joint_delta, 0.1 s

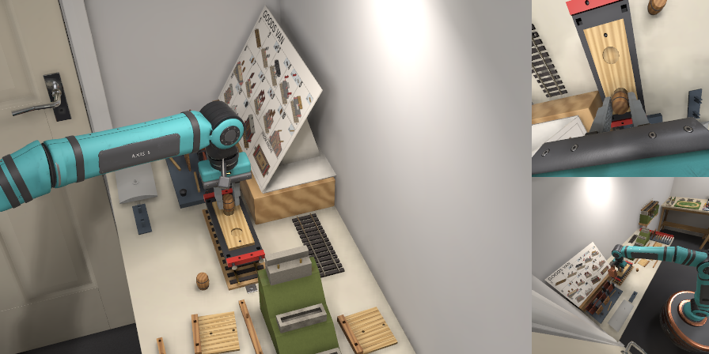R joints -2 16 83 0 81 -76, 822 24 111, 0 0 -100, -98 21 0, 28. Base. Camera 353 -1095 1243, 34 67 -66, 87 -48 -4

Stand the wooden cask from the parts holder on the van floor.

R500500501500499500494 B500500500
